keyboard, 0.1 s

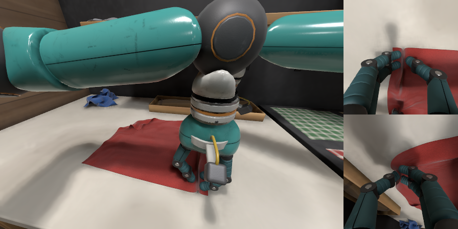R 101 206 314, -13 95 28, -56 17 -81, 0, tips 0 -9 146, 12 4 147, -12 4 147. L 58 224 145, 2 100 1, -97 1 23, 8, tips 0 18 146, 12 -7 146, -12 -7 147. Base. Head 10 28. Camera 241, 0 47 88, 100 0 0

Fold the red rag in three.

L> x7 index 0 2 0 middle 0 2 0
